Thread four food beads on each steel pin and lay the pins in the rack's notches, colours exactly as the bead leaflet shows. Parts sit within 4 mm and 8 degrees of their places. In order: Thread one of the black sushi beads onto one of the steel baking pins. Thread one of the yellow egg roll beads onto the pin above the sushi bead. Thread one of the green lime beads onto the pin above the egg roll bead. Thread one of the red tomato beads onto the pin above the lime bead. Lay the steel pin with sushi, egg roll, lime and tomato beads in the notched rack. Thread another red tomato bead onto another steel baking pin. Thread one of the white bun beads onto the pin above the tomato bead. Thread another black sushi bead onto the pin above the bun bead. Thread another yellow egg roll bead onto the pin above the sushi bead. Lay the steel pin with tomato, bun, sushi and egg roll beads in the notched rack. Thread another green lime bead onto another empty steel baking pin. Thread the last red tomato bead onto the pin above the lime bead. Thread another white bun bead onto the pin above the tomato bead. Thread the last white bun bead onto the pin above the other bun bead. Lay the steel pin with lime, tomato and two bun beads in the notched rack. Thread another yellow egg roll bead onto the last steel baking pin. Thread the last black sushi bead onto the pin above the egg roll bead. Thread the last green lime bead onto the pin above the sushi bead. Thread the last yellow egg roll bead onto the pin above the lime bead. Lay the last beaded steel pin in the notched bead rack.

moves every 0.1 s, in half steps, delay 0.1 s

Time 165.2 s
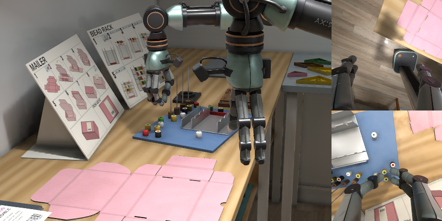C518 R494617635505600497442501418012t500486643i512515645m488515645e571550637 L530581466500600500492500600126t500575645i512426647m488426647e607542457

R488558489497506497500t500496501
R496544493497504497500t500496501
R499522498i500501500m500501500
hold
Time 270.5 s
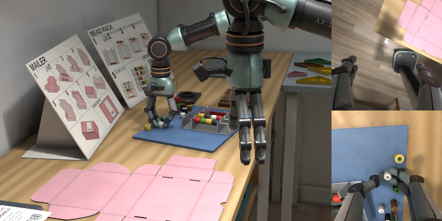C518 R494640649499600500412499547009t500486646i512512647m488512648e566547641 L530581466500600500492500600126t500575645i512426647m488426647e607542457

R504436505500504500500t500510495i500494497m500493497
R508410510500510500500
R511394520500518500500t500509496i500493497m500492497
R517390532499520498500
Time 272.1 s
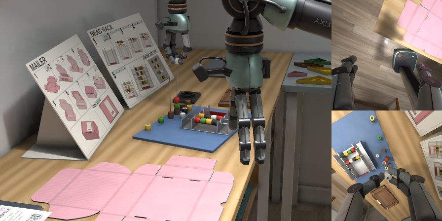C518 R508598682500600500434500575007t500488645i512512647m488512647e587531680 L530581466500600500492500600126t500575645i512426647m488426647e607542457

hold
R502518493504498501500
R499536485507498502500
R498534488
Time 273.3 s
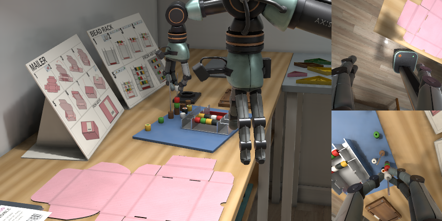C518 R507622680499600503433497574008t500487645i512512647m488512647e584541667 L530581466500600500492500600126t500575645i512426647m488426647e607542457

R504512499t500497500i500504500m500504500
R503498501t500496500i500505500m500505500
Rt500495500i500505500m500506500
Rt500497500m500504500
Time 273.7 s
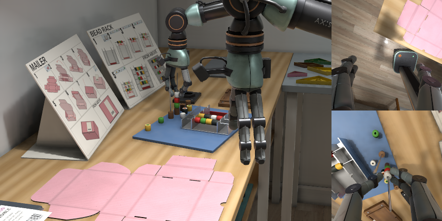C518 R507625680499600503433497574016t500483645i512516647m488516647e582543665 L530581466500600500492500600126t500575645i512426647m488426647e607542457

R500492500m500502500
R502466499
R503436501
R504410501
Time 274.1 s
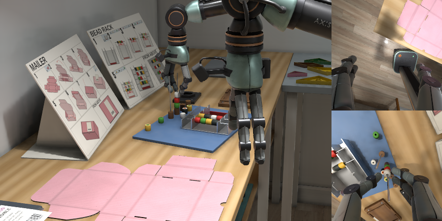C518 R507620680499600503433497574021t500481645i512519647m488519647e583542666 L530581466501600500492500600126t500575645i512426647m488426647e607542457

R506400498
R514414491500490500500
R522442484499478498500
R529472480501464497500
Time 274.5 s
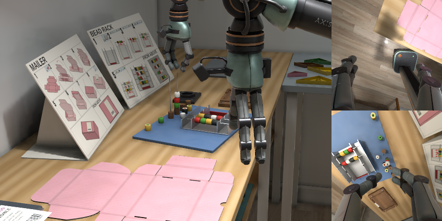C518 R509602679498600504429496571021t500481645i512519647m488519647e588535676 L530581466500600500492500600126t500575645i512426647m488426647e607542457

R532492476501450497500
R531510474501446496500
R528518476501444497500
R522526478501444497500
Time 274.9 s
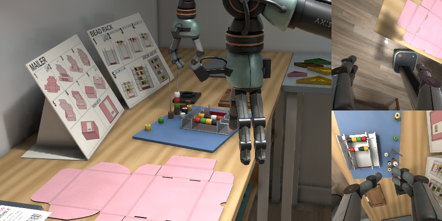C518 R514601675499600504411497546021t500481645i512519647m488519647e593533679 L530581466500600500492500600126t500575645i512426647m488426647e607542457

R515532482501446497500
R510536486504446499500
R505538490504446499500
R500538494502444499500
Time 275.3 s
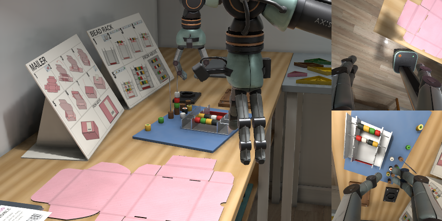C518 R517609670498600506400498500021t500481645i512519647m488519647e597538674 L530581466500600500492500600126t500575645i512426647m488426647e607542457

R497538497503444501500
R495538498503444501500
R491538499504444501500
R490536501504444501500
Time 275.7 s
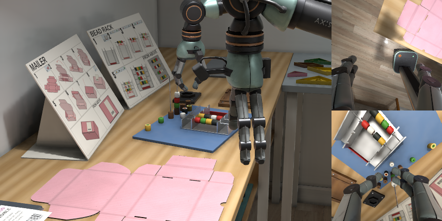C518 R516618670496600506409499459021t500481645i512519647m488519647e597542669 L530581466500600500492500600126t500575645i512426647m488426647e607542457

R490536501503446501500
R491536503503446501500
R491536503503446501500
R493532504503452501500
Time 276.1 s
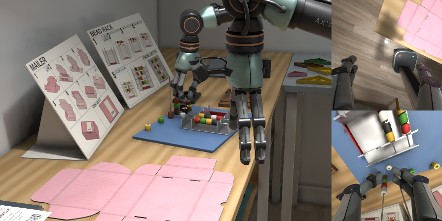C518 R513626670493600506433500426021t500481645i512519647m488519647e594545664 L530581466500600500492500600126t500575645i512426647m488426647e607542457

R494526502503460503500
R498514501501476502500
hold
hold
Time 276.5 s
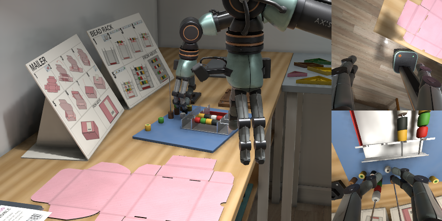C518 R512631670491599505452500412021t500481645i512519647m488519647e592547661 L530581466500600500492500600126t500575645i512426647m488426647e607542457

R503498501
R503502501
R501524502
R499544503t500504500i500496500m500495500
R496540501t500505500i500495500m500494500
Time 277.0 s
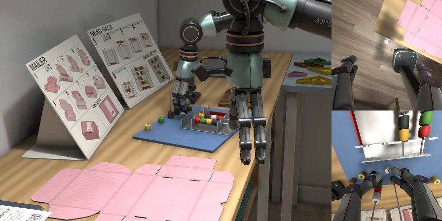C518 R512633671491599505452500412021t500481645i512519647m488519647e591547660 L530581466500600500492500600126t500575645i512426647m488426647e607542457

R498524501t500505500i500495500
R500510500t500505500i500495500m500494500
Rt500505500i500495500m500494500
Rt500500499i500495500m500499500
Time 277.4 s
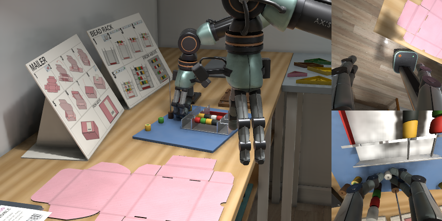C518 R511640671491599505452500412011t500486646i512514647m488513647e588548657 L530581466500600500492500600126t500575645i512426647m488426647e607542457

R504494501502498499500t500502499i500498499m500497499
R506472500502494499500t500506497i500496498m500495497
R506446500501488502500t500509497i500496498m500493497
R507428502500472500500t500507497m500495498
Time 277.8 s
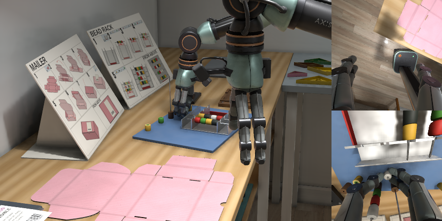C518 R512637671491599506454501411009t500486646i512512647m488512647e590548658 L530581466500600500492500600126t500575645i512426647m488426647e607542457

R507420502500456500500t500507497i500496498m500495498
R506418504500448500500t500508497i500495498m500494498
R504418505499446498500i500494497m500493497
R499418509499446498500t500508497
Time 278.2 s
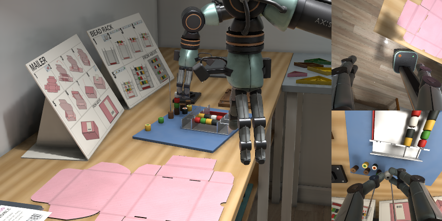C518 R513621671489599503481501402007t500487645i512512646m488512647e596542668 L530581466500600500492500600126t500575645i512426647m488426647e607542457

R492420513497446499500i500494498
R484426522498448501500
R476438529500450500500
R471460533500456500500
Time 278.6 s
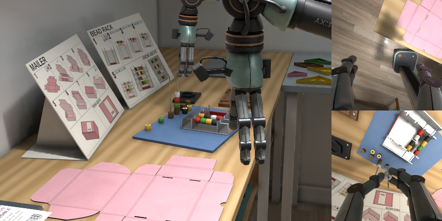C518 R511604674489599498521500402007t500487645i512512646m488511647e595532680 L530581466500600500492500600126t500575645i512426647m488426647e607542457

R470486529500466500500
R482500517500482500500
hold
hold
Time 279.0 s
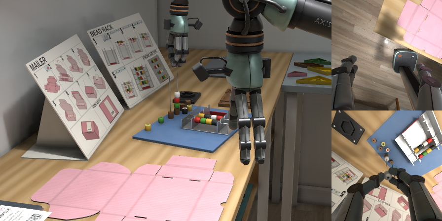C518 R505600680490599496545500411007t500487645i512512646m488511647e589530681 L530581466500600500492500600126t500575645i512426647m488426647e607542457

hold
hold
hold
R508512506
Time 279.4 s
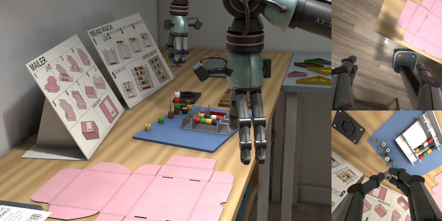C518 R505600680490599496545501411007t500487645i512512646m488511647e590530681 L530581466500600500492500600126t500575645i512426647m488426647e607542457

R514524510
R513524506
R507516502
R502514499500500500500
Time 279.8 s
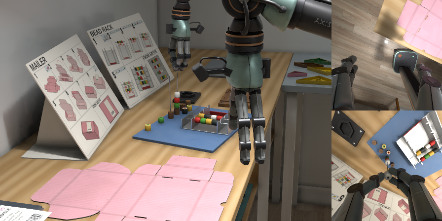C518 R507604681490599496545500411007t500487645i512512646m488511647e591531681 L530581466500600500492500600126t500575645i512426647m488426647e607542457

R500520500
R499540498
R499560498t500506498i500496498m500495498
R499560498t500502499i500498499m500498499
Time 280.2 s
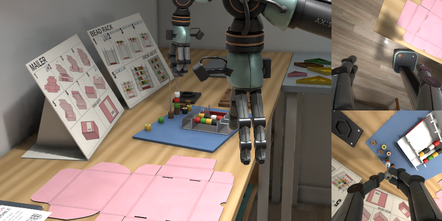C518 R507608682491599496545500411007t500487645i512512646m488511647e590534677 L530581466500600500492500600126t500575645i512426647m488426647e607542457

R501548497t500499500i500501500m500501500
R502526499t500498500i500502500m500502500
R502508499500500500500t500497500i500504500m500503500
Rt500496500i500505500m500504500
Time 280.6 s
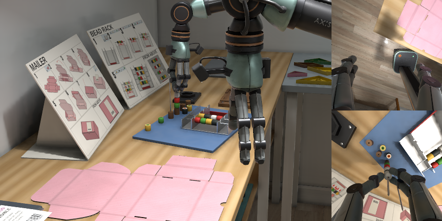C518 R506620681491599495545500411010t500486645i512513646m488512647e587539671 L530581466500600500492500600126t500575645i512426647m488426647e607542457

Rt500495500m500505500
Rt500497500
hold
hold
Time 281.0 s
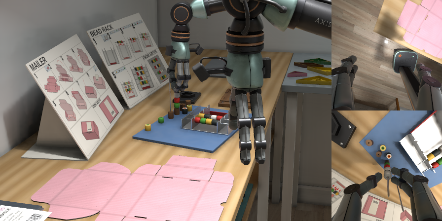C518 R506620681491599495545500411020t500481645i512518647m488518647e587539671 L530581466500600500492500600126t500575645i512426647m488426647e607542457

R503496501
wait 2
R502498499
hold
R502480499
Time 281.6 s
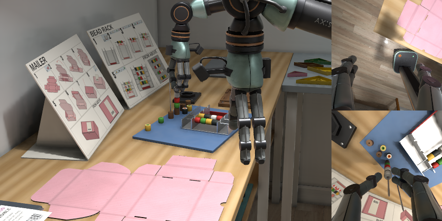C518 R506620681491599495545500411020t500481645i512518647m488518647e587539671 L530581466500600500492500600126t500575645i512426647m488426647e607542457

R502448499
R502420499t500498500i500502500m500502500
R502408499
R509422497514500504500
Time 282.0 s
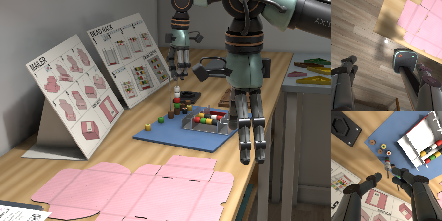C518 R506608681491599496545500411022t500480645i512519647m488519647e589535677 L530581466500600500492500600126t500575645i512426647m488426647e607542457

R518458492538500512500
R523492486553498518500
R522508484555494519500
R519514487555490517500
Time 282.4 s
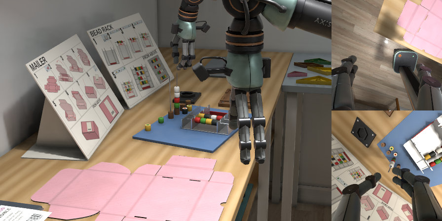C518 R509601680481595524544530416024t500479645i512520647m488520647e597533679 L530581466500600500492500600126t500575645i512426647m488426647e607542457

R518518490556484515500
R518522490559478512500
R520526489561472507500
R520526491562468502500
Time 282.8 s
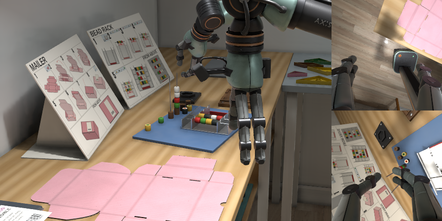C518 R512605679467576556549565442024t500479645i512520647m488520647e608547660 L530581466500600500492500600126t500575645i512426647m488426647e607542457

R522530490563462498500
R520530491561456492500
R519532494559454486500
R518534496557454483500
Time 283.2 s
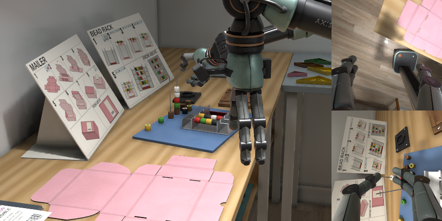C518 R516610677450548572562578492024t500479645i512520647m488520647e618552642 L530581465500600500492500600126t500575645i512426647m488426647e607542457

R516532497554454479500
R514530497554454477500
R512530498553454476500
R511530501552454474500
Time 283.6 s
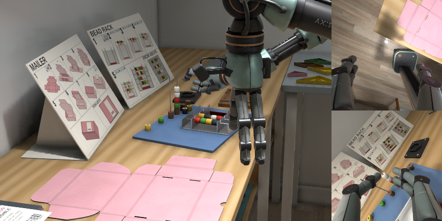C518 R518616676434530569568564537024t500479645i512520647m488520647e621552638 L530581466500600500492500600126t500575645i512426647m488426647e607542457

R507528502552452472500
R503528503550452472500
R498528507548450473500
R492526507540454476500
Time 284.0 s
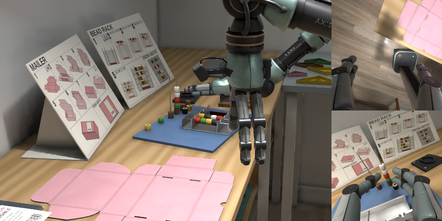C518 R519623676416522549553523582024t500479645i512520647m488520647e621551642 L530581466500600500492500600126t500575645i512426647m488426647e607542457

R484524510528466484500
R480518511518478490500
R487510506
R496500501
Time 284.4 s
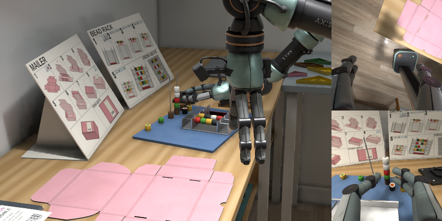C518 R515628677409524534535500594024t500479645i512520647m488520647e616551647 L530581466500600500492500600126t500575645i512426647m488426647e607542457

R502498499500500500500
hold
hold
R479510507
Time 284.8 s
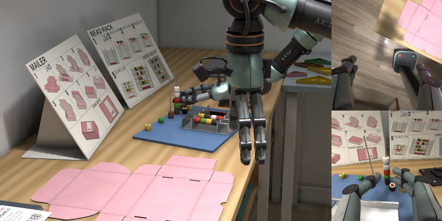C518 R515628677409524533534500594024t500479645i512520647m488520647e615551648 L530581466500600500492500600126t500575645i512426647m488426647e607542457

R460520514
R462520513
R478516510t500504500i500496500m500495500
Rt500505500i500495500m500494500
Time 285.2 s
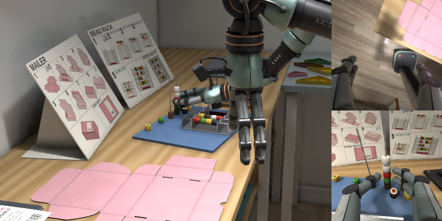C518 R508632680409524533534500594024t500479645i512520647m488520647e606553647 L530581466500600500492500600126t500575645i512426647m488426647e607542457

Rt500505500i500495500
R504498501t500505500i500495500m500494500
Rt500505500i500495500m500494500
Rt500501500i500499500m500498500
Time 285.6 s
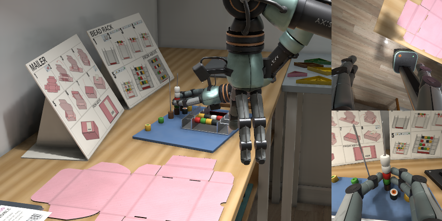C518 R508633680409524534535500594014t500484646i512515647m488515647e604553646 L530581466500600500492500600126t500575645i512426647m488426647e607542457

Rt500504498i500497498m500497498
Rt500507496i500495497m500495497
R502496499t500509496i500493497m500494497
R503486501
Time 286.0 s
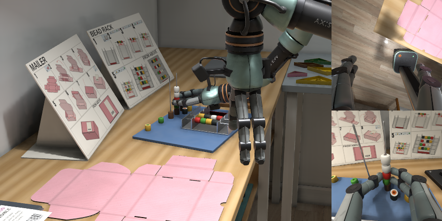C518 R507633680409524534535500594012t500485645i512514646m488513647e603553646 L530581466501600500492500600126t500575645i512426647m488426647e607542457

R503474501m500494498
R503460501
R504452499499502503500
R513458494489508510500
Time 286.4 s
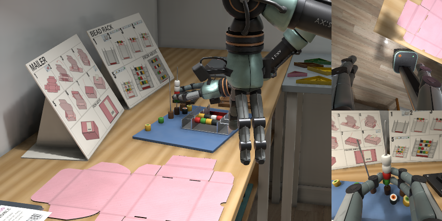C518 R508627680409524534535500594011t500485645i512514646m488513647e609552649 L530581466500600500492500600126t500575645i512426647m488426647e607542457

R521472488475516519500
R523484486462526530500
R517490488452532538500
R513494489450532540500
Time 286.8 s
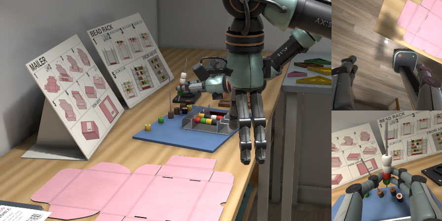C518 R511621678411519541544522587011t500485645i512514646m488513647e616551647 L530581466500600500492500600126t500575645i512426647m488426647e607542457

R514496491451532542500
R514498491450534545500
R514498491452534544500
R513496489452532546500
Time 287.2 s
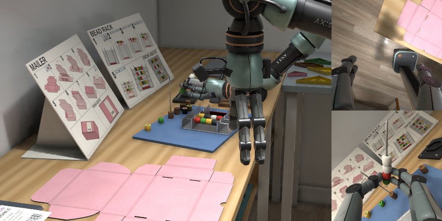C518 R514621676419509559548569554011t500485645i512514646m488513647e613554639 L530581466500600500492500600126t500575645i512426647m488426647e607542457

R515496489452532546500
R513496489454532545500
R514498491455536547500
R516496490460542537500
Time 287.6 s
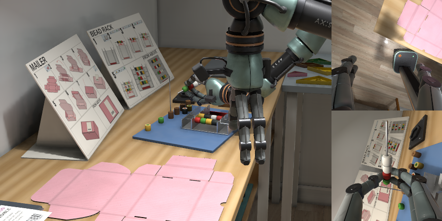C518 R517620674433507574527595515011t500485645i512514646m488513647e609556632 L530581466500600500492500600126t500575645i512426647m488426647e607542457

R516496486460548524500
R514494487459554510500
R513492489460558499500
R511494490457560498500
